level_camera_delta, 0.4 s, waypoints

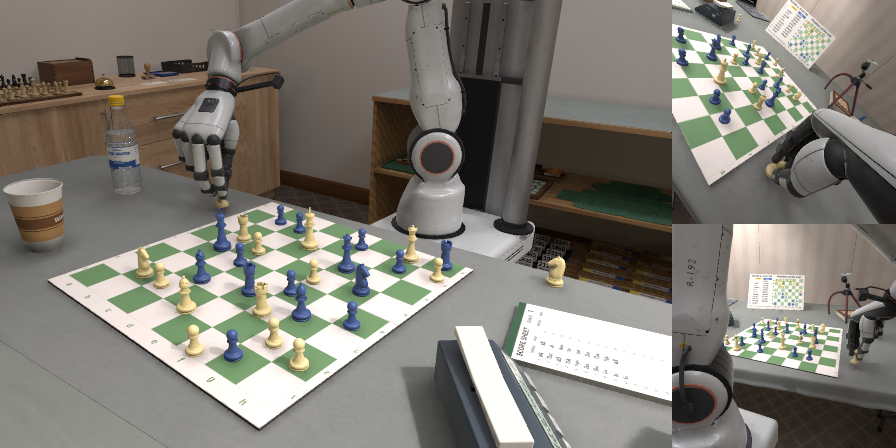R -236 363 1072, 1 100 0, -26 0 -97, 5, tips 21 52 177, 35 79 179, 9 76 178, -14 60 82, -31 59 74. Base. Camera 415, 1 38 92, 100 -2 0

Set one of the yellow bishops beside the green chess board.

R500510500500500500498i500500500m500500500r500500499l501500500 B500500500
